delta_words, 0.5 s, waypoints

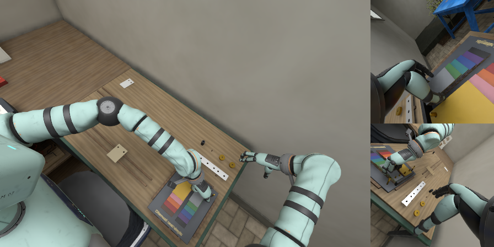R 317 574 177, 0 100 0, -79 0 61, 81, tips 13 -10 103, 18 89 104, 3 90 105. L 138 698 99, 1 100 -2, -80 2 60, 32, tips 12 -8 105, 12 -70 106, 6 -37 61. Base. Camera 1599, 10 85 51, 99 -11 0

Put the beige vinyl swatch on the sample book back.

R right 0 tipaway 0t500500500i500500500m500500500 L left 7 up 25 away 11 open 11t500508500i500492500m500500500 B500500500
